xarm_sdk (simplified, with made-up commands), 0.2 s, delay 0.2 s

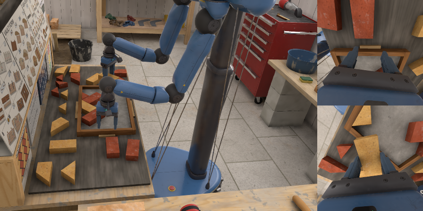R 467 -231 110, 0 -1 -100, 63 78 0, 56. L 498 240 88, 0 0 -100, 99 -17 0, 66. Base. Camera 558 1403 971, -21 -81 -54, -98 19 10
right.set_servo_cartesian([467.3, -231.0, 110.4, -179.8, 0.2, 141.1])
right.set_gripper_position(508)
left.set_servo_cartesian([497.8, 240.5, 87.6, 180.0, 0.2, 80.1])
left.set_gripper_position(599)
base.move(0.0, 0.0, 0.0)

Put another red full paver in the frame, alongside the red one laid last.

right.set_servo_cartesian([441.8, -150.8, 108.2, -179.7, 0.1, 136.0])
right.set_gripper_position(353)
left.set_servo_cartesian([480.4, 321.4, 79.3, 180.0, -0.2, 89.1])
base.move(-0.1, 0.0, 0.0)
